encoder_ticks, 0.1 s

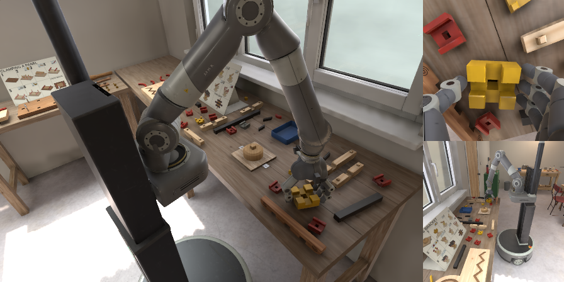R joints 37 37 -4 120 -1 26 -18, 409 -291 38, 0 0 -100, 83 -55 1, 90, tips 0 -59 176, 30 54 178, 0 54 178, -30 54 178. Torso joints 793. Base. Camera -184 -590 754, 47 66 -58, 76 -64 -11
2465,2473,2008,3415,2040,2342,1844,90,0,-59,176,30,54,178,0,54,178,-30,54,178,793,0,0,2048

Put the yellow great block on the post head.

2467,2480,2010,3415,2043,2331,1845,83,0,-56,176,30,49,178,0,49,178,-30,49,178,793,0,0,2048
